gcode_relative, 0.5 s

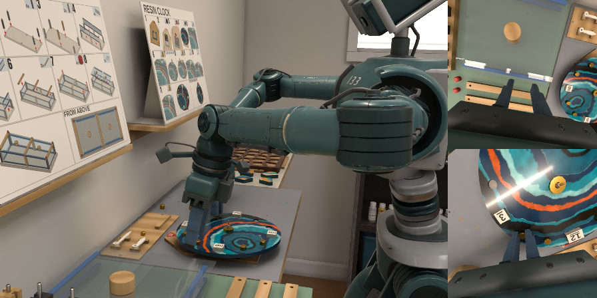R 437 -12 52, 0 -1 -100, 25 97 -1, 13. L 384 347 141, 20 -1 -98, -1 -100 0, 35. Base. Camera 149 1116 482, 23 -95 -22, -97 -24 2

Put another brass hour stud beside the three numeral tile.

T1 G91 G1 X0.1 Y0.2 Z-5.0 A0.0 B0.0 C-0.5 S24.7
